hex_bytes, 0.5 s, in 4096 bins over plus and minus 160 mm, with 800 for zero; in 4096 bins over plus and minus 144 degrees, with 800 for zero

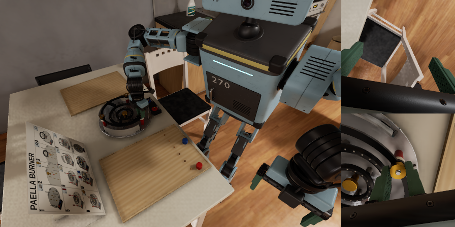R -180 723 744, 0 100 0, 71 1 -70, 24. L 253 462 167, 0 100 0, 72 0 -69, 110. Base. Camera 815, -1 70 72, 100 1 0

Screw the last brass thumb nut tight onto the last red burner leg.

7FF7FF8007FE807A53FFF800800800800800800000800800800
